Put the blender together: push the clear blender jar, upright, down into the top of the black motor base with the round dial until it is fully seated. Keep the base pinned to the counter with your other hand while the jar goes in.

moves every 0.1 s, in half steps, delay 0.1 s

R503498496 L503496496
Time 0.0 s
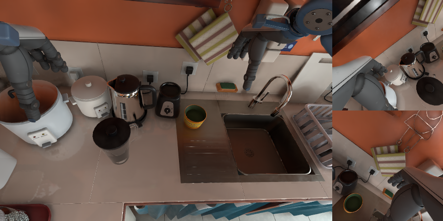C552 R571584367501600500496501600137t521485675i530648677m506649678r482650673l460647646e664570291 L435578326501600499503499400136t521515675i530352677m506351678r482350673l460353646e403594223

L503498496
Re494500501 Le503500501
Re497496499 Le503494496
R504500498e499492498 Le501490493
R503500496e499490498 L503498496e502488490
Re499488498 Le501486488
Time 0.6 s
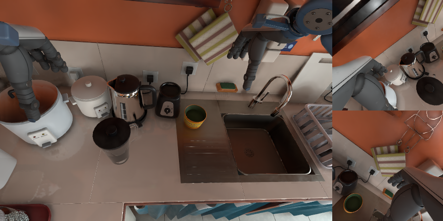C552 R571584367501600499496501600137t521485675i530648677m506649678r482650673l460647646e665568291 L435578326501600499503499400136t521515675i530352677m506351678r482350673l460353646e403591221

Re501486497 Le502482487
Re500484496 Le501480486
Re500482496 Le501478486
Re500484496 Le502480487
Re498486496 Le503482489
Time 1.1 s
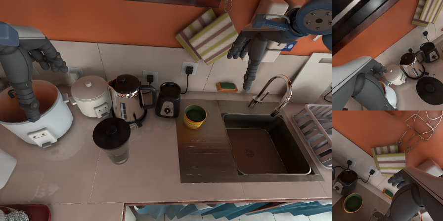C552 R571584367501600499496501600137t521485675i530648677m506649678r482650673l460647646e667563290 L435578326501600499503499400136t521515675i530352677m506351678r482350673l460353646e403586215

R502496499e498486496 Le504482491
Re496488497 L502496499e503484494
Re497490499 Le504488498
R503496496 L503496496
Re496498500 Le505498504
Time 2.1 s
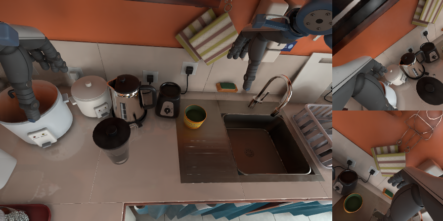C552 R571584367501600499496501600137t521485675i530648677m506649678r482650673l460647646e668560288 L435578326501600499503499400136t521515675i530352677m506351678r482350673l460353646e402581212

R494520514501502511500 L505516497503498492500
R491540525501504520500 L506536494503494485500
R485550535503504528500 L506548494504492478500
R485562540503506532500 L507560492506492472500
R484564538503506535500 L509564491506492469500
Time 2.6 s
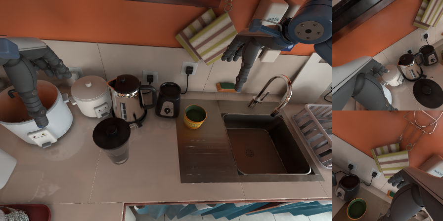C552 R567593374486599500498500600137t521484675i530648677m506649678r482650673l460647646e668571286 L437586326514599502507501400136t521515675i530352677m506351678r482350673l460353646e404590204

R486566533503506537500e505566475 L508566489506492469500
R486562530504506538500 L508564489506490469500
R489560526506508537500 L509562486506490468500
R490558523506508537500 L509562486504490469500
R490558519504508538500 L508560485505490470500
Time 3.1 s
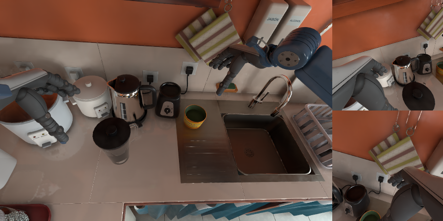C552 R560610383455589503503499600137t521484675i530649677m506649678r482650673l460647646e670588278 L440603324542590511517504401136t521515675i530352677m506351678r482350673l460353646e414610191

R491556518504508538500 L508560485506490469500
R490556515503506537500 L509560484506492468500
R490556512503506537500e488560465 L509558484506492468500
R489554510504508538500e486558465 L509556484505490470500
R491552509504508538500 L509556482505490470500
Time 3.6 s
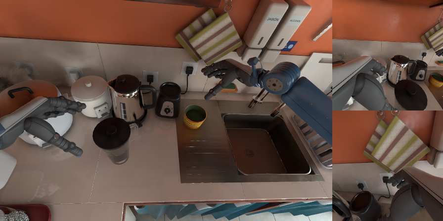C552 R555624388429570507508499600137t521484675i530649677m506649678r482650673l460647646e669604268 L443619321565573520526503404136t521515675i530352677m506351678r482350673l460353646e429627180

R492548506503508535500 L509550482506492472500
R494542506502508530500 L508544485505492475500
R496532502503506523500 L507532487503494480500
R500520500502504517500 L504520491501498488500
L504506495500500496500
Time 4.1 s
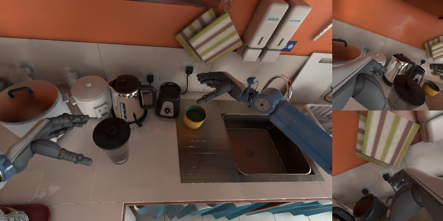C552 R552634390414549511513500599137t521484675i530649677m506649678r482650673l460647646e665614262 L445629317578556528533501406136t521515675i530352677m506351678r482350673l460353646e441636173

hold
R501496497 L504496498500500500500
R501498497
R499498498t500501501i500499501m500498500r500498500l500499501 Lt500499500i500501500m500502500r500502500l500501501
R488504499i500499500m500499500r500496500l500497501 L510500502m500501500r500504500l500503501
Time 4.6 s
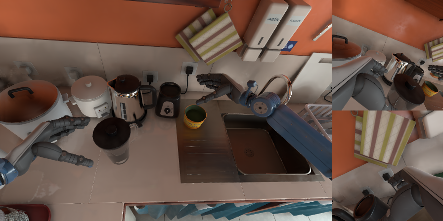C552 R552635391413547512514500599137t521485675i530649677m506649678r482650673l460647646e665614261 L445630317579555528533500406136t521515675i530352677m506351678r482350673l460353646e441636173

R473510501t500514503i500492502m500494500l500498501 L522506507t500486503i500508502m500506500l500502501
R449520502t500502501i500499500m500497500 L538514512t500498501i500502501m500503500e522516516
R432528504 L547520516
R425532503 L552526518
R430530505 L550528514
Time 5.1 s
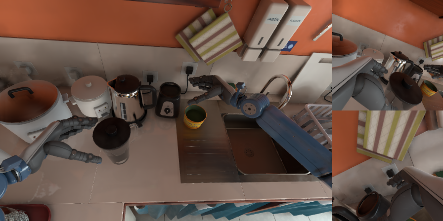C552 R540640392412547512513500599133t521488676i530639680m506645678r482646673l460645647e652616264 L453634321579555528533500406135t521512676i530355678m506355678r482354673l460355647e446639175

R438528506e431496516 L547528511
R444526505e438494515 L542524512
R457520505e447494512 L536520508
R470516502500502500500e457496509 L525514505
R487506500
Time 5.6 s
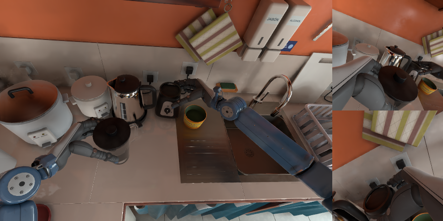C552 R524648394412547512513500599133t521488676i530640680m506645678r482646673l460645647e639616266 L463641325579555528533500406136t521512676i530355678m506355678r482354673l460355647e452642176

L506500499
hold
hold
R501496497
R501496497
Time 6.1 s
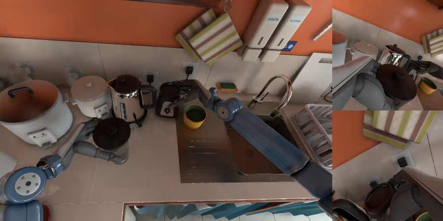C552 R523648394413547512514500599133t521488676i530640680m506645678r482646673l460645647e638616266 L464642325579555528533500406136t521512676i530355678m506355678r482354673l460355647e452643176

R503494496 L503496496
R503492494 L504494495
Li500501500
hold
hold
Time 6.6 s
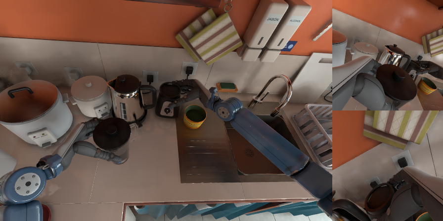C552 R523648393413547512514500599133t521488676i530640680m506645678r482646673l460645647e638617266 L464641325579555528533500406135t521512676i530356678m506355678r482354673l460355647e452643176

hold
Rt500501500i500506498m500499500r500499500l500502499 Lt500499500m500501500r500501500l500498499
Rt500504500i500503498m500495500r500496500l500499500 Lt500495500m500505500r500505500l500501500
Rt500505500i500502498r500495500l500498501 Lt500494500r500505500l500502501
Rm500495500r500495500 Lt500495500m500505500r500505500
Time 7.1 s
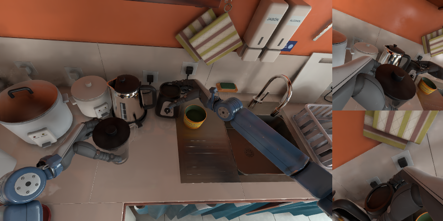C552 R523648394413547512514500599127t521491676i529637680m506641678r482642673l460644647e638617266 L464641325579555528533500406128t522507677i530356678m506359678r482358673l460356647e452643176

Rm500495500r500495500 Lt500495500m500505500r500505500
Rm500495500r500495500 Lt500494500m500505500r500505500
Rt500496499i501509497m500495500r500495500l500503498 Lt500495500m500505500r500505500l500496498
Rt500494499i501511497m500495500r500495500 Lt500495500m500505500r500505500
Rm500495500r500495500 Lt500495500m500505500r500505500l500498499
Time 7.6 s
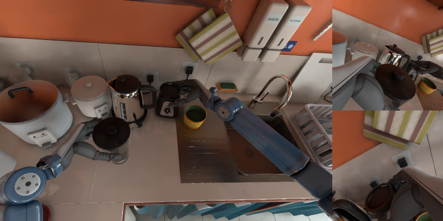C552 R523648394413547512514500599126t521490677i530639680m506634678r482634673l460646646e638617266 L464641325579555528533500406116t522499677i530355678m506367678r482366672l460353646e452643176

Rt500504501i500506498m500499500r500501500l500501500 Lt500499500m500505500r500505500
Rt500521503i500494501m500496500 Lt500494501i500504501m500501500r500499500
Rt501540503i499483504m500490500l500499501 Lt501472500i500515503m500507500l500501501
Rt502555498i499476503m500485499r500497500l500498501 Lt502451495i499525504m500512499l500502501
Rt502547497m500484499r500495501l500498501 Lt503442492i499527504m500517499
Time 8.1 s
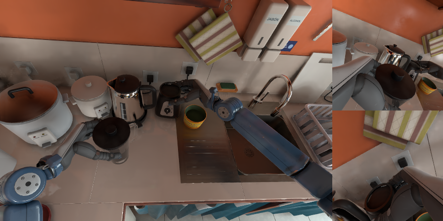C552 R523648393413547512514500599103t521508679i530631682m506632678r482634673l460646647e638617266 L464641324579555528533500406108t522495677i530363679m506368678r482367673l460355647e452643176

Rt503546495i499483501m500482498r500492501 Li499523503m500518499
R504500498t503547495r500496500 L505490502t503443491i500524502m500520499r500502500
R506502499r500496500 L509480509
R508506498m501484499r500500499 L517460520501498502500t504443490m501520498
R511506499r500503500 L525440530
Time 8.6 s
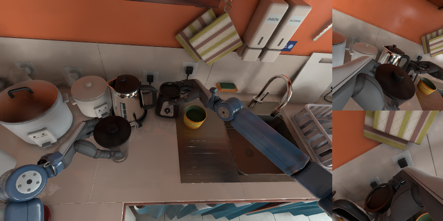C552 R523648394412547513514499599102t522506679i530629682m506630678r482632673l460645647e639616266 L466638327579555528534500406106t520493677i529364679m505367678r482369672l460355647e452642179

R511506499 L537424535503498501500
R511506499t501548495i498485501m500485499r500501500 L547416538502496499500t506447491i499526502m501523498
Rt501549495i498486501r500493500 L560414536e512496566
L568418534500496500500t506449491i499526502r500508500
R511506499r500502500 L571418532503496501500
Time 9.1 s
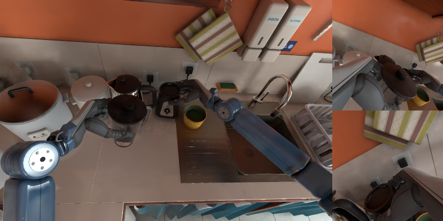C552 R523648394412546512513499599102t523506679i531628682m506630678r482630673l460645647e639616266 L478619337578555530536499407102t520489677i529364679m506367678r482370672l460355647e453641193

L572418530503496501500r500503500
L572422534502496499500r500498500
Rt500550495r500497500 L572426541502496499500
R512506501m500486499r500494500 L570434551502496499500r500501500
Rr500498500 L567442562502494499500r500505501
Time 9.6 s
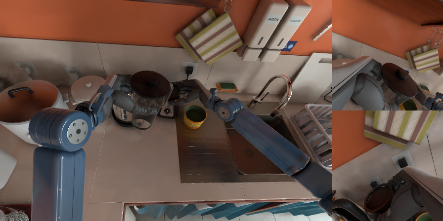C552 R523648393412546512513499599102t523506679i531628682m506629678r482631673l460645647e639616266 L497600348577555533540500408102t521489677i529364679m505367678r482369672l460355647e458638213

Rr500504500 L563456576502494499500
L559468582502496499500r500501500
L549484589502496499500r500503500
Ri497487501r500492501 L543496595503494501500
R510506502 L538504598503494501500
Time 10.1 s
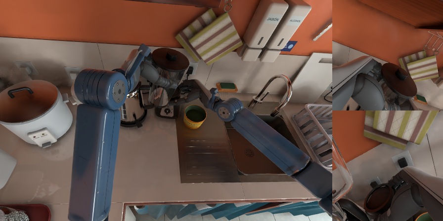C552 R524648393412547512513499599102t523505679i531628682m506629678r482632673l460645647e639616266 L511594371576555536543500410102t522489677i529364679m505367678r482370673l460355647e469632235

Rr500497500 L535508597503492501500r500501500
Rr500505499 L530510586
L527514572502494499500
L515518546r500503500
Rt500551495i497488501m501487499r500494501 L509522520e505496509
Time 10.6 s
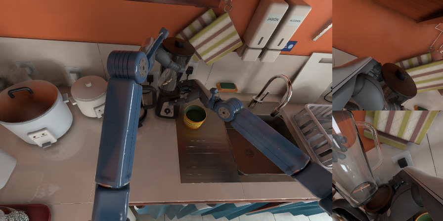C552 R524648394412546512513499599102t523505679i531628682m506629678r482635672l460645647e639616266 L518597393575555538545500411102t522489677i529364679m505367678r482370673l460355647e478625247

Rr500492501 L503514505503496501500e496500500
Rr500496500 Lt504449491i501524502r500501500e498500501
Rt499551495r500504499
hold
hold
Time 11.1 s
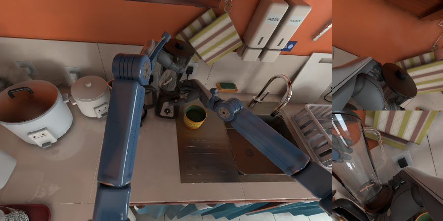C552 R523648393412547512513499599102t522505679i531628682m506629678r482633672l460645647e639616266 L518600394574555540547501412102t521489677i529364679m506367678r482370673l460355647e477626247

Rr500499500
L501498497
L500498496501500497500
Rr500501500 L500500496503500492500
L501502493503500489500
L501506493505500488500
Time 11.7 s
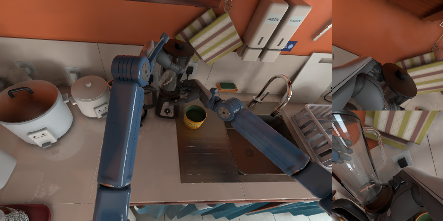C552 R523648393412547512513499599102t522505679i531628682m506629678r482633672l460645647e639616266 L518600393576551540547500412102t521489677i529364679m506367678r482370672l460355647e477627245

Rr500499500 L503506492506500486500
L501504493504500486500
L501504493503498489500
Ri497489501r500501500 L500500496503498494500
hold
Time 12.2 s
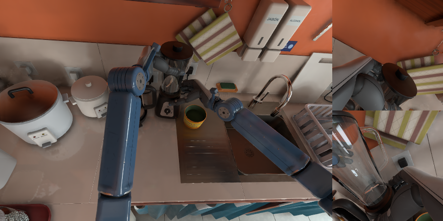C552 R523648393412547512513499599102t522505679i531628682m506629678r482632672l460645647e639616266 L518602392581542542547498412102t521489677i529364679m506367678r482370672l460355647e479631241

hold
Rr500499500
hold
L503498496
Rr500501500 L503504496
L503510496
L502514499
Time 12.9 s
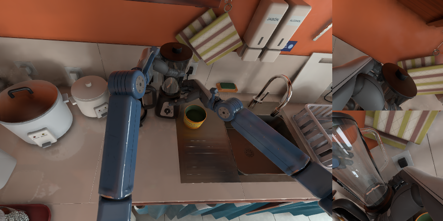C552 R523648393412547512513499599102t522505679i531628682m506629678r482633672l460645647e639616266 L518604392581541542547498412102t521489677i529364679m506367678r482370672l460355647e479632240

Rr500499500 L502514499
L504514498
L504512498
Rr500501500 L504510498
L502508499
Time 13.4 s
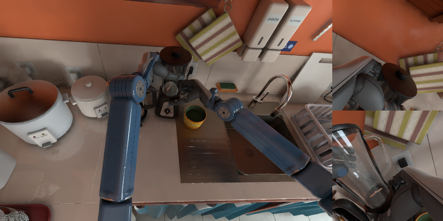C552 R523648393412547512513499599102t522505679i531628682m506629678r482633672l460645647e639616266 L518607392581541543547498412102t522489677i530364679m506367678r482370672l460355647e480633238

L502508499
Rr500499500
hold
hold
Rr500501500
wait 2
R512506505t499531500i498494501m500492500 Lt500468497i499514502m500514500
R509504504t500505500i500499500m500499500 L504504500t500495500i500502500m500502500r500501500
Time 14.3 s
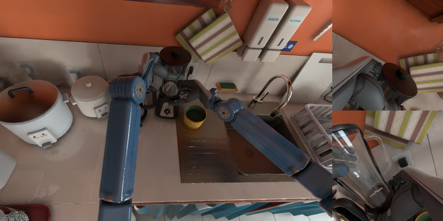C552 R523648393412547512513499599102t522505679i531627682m506629678r482633672l460645647e639616266 L517607392581541543547499412102t523490677i530364679m506367678r482370673l460355647e479633238

R508502503t500499500i500501500m500501500 L504502500t500501500i500499500m500499500r500499500
R505500502i500502500
Rt499502501i500504499m500502500r500501500 L504498498t500499500i500499500m500499500r500498500
R501494497t498503501m500502500r500502500 Lt500499500m500499500r500498500
R502492495t498501501m500505500r500505500 L502492495t500502500i500496500m500496500r500495500
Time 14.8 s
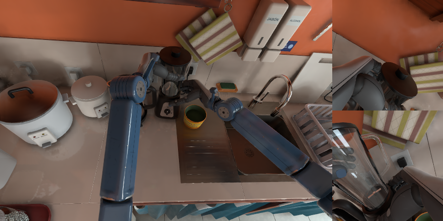C552 R524648394412547512514500599109t524498679i531626682m507631678r482634672l460645647e638617266 L518608392581541542547498412108t523493677i530361679m506365678r482368673l460355647e480633238

Rt497493498i499513497m500511499r500510500l500501499 Lt500507500i500492499m500493500r500493500l500499500
R502494495t498488497i499521495m499514500r500511500l500502499 L502494495t499511499i500492498m500491500r500491500l500498499
R504494495t499488497i499524494m499513500r500509500 L497494495t499514499i500493497m499490500r500490500
R513490495i500514496r500506500 L488490490t499514499m499492500r500490500
R526486493i500504499 L478484484t500512499i500494498r500493500
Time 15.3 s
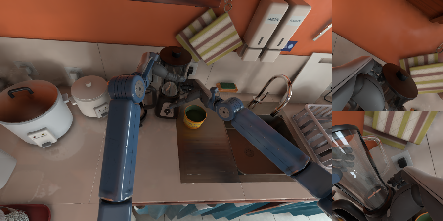C552 R525647394413547512514500599137t521486676i530649677m506648678r482649673l460647646e639617265 L516607391581541543548498412135t522509676i530354678m506352678r482354673l460354646e479633238

R542474489 L459476474
R556464486t500499500 L440468464i500497499
R568460487 L426464458i500501500
R571460485e568482500 L419464457500502500500i500502501
R576456485e572478500 L415468454
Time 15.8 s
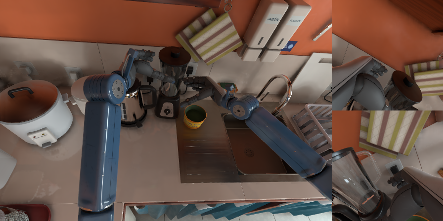C552 R539639391413547513515500599137t521485675i530646678m506649678r482650672l460647646e653617262 L500599382581541543548498412136t522516675i530351677m505351678r482350673l460354646e467632233

R580454485e573476497 L411472452
R576458485e567476499 L414476453
R568462487 L423476457
R549470490 L443482469
R533480494 L462488479
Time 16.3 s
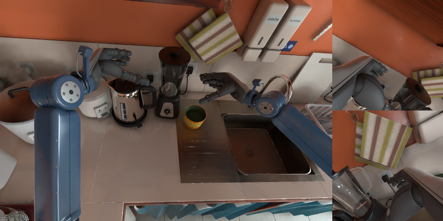C552 R557630389413547513515500599137t521485675i530646678m506649678r482650672l460647646e670614260 L479593371581541543547498412136t522516675i530351677m505351678r482350673l460354646e454630225

R514490497 L485494490
L495496496
hold
R502498495
hold
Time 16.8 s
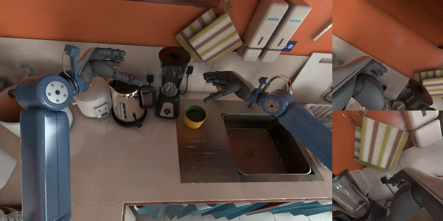C552 R559629389413547512514500599137t521485675i530646678m506649678r482650672l460647646e672613260 L476593371581541542547498412136t522516675i530351677m505351678r482350673l460354646e452630224

hold
hold
hold
hold
hold
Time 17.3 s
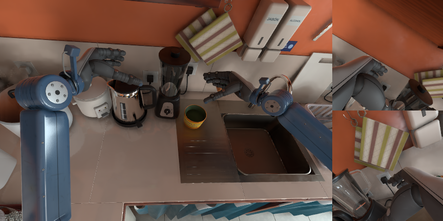C552 R559629389413547512514500599137t521485675i530646678m506649678r482650672l460647646e672613259 L476593370581541542547498412136t522516675i530351677m505351678r482350673l460354646e452630224

hold
hold
hold
hold
hold
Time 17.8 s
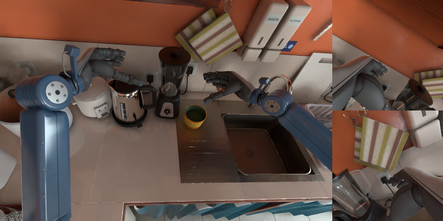C552 R559629389413547512514500599137t521485675i530646678m506649678r482650672l460647646e672613259 L477593370581541542547498412136t522516675i530351677m505351678r482350673l460354646e452630224

done
